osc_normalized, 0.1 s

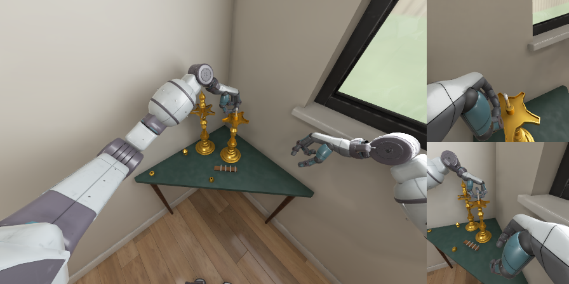R 529 -302 307, -11 49 -87, 97 22 1, 19, tips 22 30 153, 23 85 154, 9 54 92. L 777 -26 329, -16 -23 -96, -69 72 -5, 0, tips 25 -48 133, 28 -66 136, 9 -55 79. Base. Head 6 48. Camera 136 8 804, 66 7 -74, 10 -100 0

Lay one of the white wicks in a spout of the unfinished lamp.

[0.000, 0.000, 0.000, 0.000, 0.000, 0.000, 0.67, 0.000, 0.000, 0.000, 0.000, 0.000, 0.000, 0.000, 0.000, 0.000, 0.003, -0.008, -0.033, 0.000, 0.000, 0.000, 1.00, 0.000, 0.000, 0.000, 0.000, 0.000, 0.000, 0.000, 0.000, 0.000, 0.000, 0.000, 0.000, 0.000, 0.000]
